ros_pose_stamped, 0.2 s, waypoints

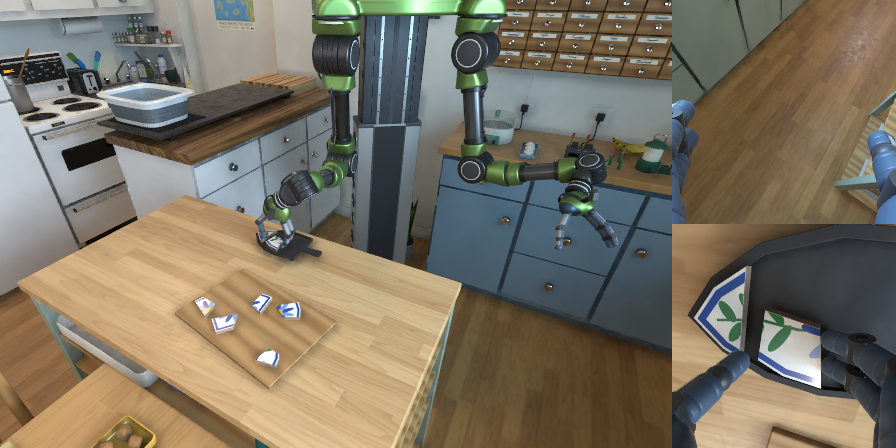R 282 -450 905, -8 -18 -98, 44 88 -20, 55, tips 0 -36 145, 12 36 146, -12 36 146. L 538 425 988, 75 -4 -66, -9 -99 -5, 126, tips 0 75 145, 12 -74 147, -12 -74 147. Base. Camera 1312 -365 1591, -84 10 -53, 12 99 0
right_pose: {position: {x: 0.2817, y: -0.4505, z: 0.9047}, orientation: {x: -0.228, y: -0.969, z: 0.098, w: 0.021}}
right_gripper: {position: 0.0546}
right_thumb: {thumb_x: 0.0000, thumb_y: -0.0355, thumb_z: 0.1451}
right_index: {index_x: 0.0115, index_y: 0.0361, index_z: 0.1464}
right_middle: {middle_x: -0.0115, middle_y: 0.0361, middle_z: 0.1465}
left_pose: {position: {x: 0.5377, y: 0.4248, z: 0.9881}, orientation: {x: -0.908, y: 0.053, z: -0.415, w: 0.001}}
left_gripper: {position: 0.1261}
left_thumb: {thumb_x: 0.0000, thumb_y: 0.0752, thumb_z: 0.1454}
left_index: {index_x: 0.0115, index_y: -0.0741, index_z: 0.1465}
left_middle: {middle_x: -0.0115, middle_y: -0.0741, middle_z: 0.1465}
base: {forward: 0.0000, left: 0.0000, turn_left: 0.000}

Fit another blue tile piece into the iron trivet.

right_pose: {position: {x: 0.2770, y: -0.4601, z: 0.9043}, orientation: {x: -0.228, y: -0.969, z: 0.098, w: 0.021}}
right_thumb: {thumb_x: 0.0000, thumb_y: -0.0356, thumb_z: 0.1451}
right_index: {index_x: 0.0115, index_y: 0.0362, index_z: 0.1464}
right_middle: {middle_x: -0.0115, middle_y: 0.0354, middle_z: 0.1465}
left_pose: {position: {x: 0.5375, y: 0.4247, z: 0.9882}, orientation: {x: -0.908, y: 0.053, z: -0.415, w: 0.001}}
